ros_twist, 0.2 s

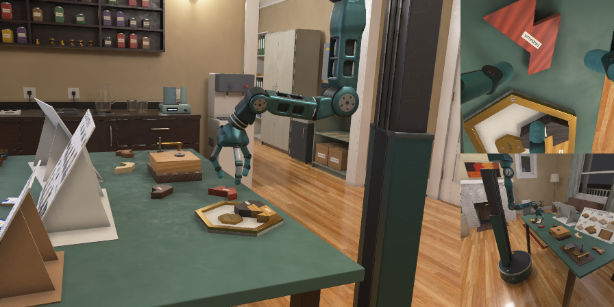R 391 50 79, 0 1 -100, -98 22 0, 86, tips 0 -35 153, 50 29 153, -52 30 153. Base. Camera 359 1231 386, 3 -98 -20, -100 -4 3

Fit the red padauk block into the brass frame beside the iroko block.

twist: {linear: {x: 0.012, y: -0.035, z: -0.001}, angular: {x: 0.01, y: -0.02, z: 0.11}}
gripper: {position: 0.086}
thumb: {thumb_x: 0.000, thumb_y: 0.000, thumb_z: 0.000}
index: {index_x: 0.000, index_y: 0.000, index_z: 0.000}
middle: {middle_x: 0.000, middle_y: 0.000, middle_z: 0.000}
cmd_vel: {linear: {x: 0.000, y: 0.000}, angular: {z: 0.00}}
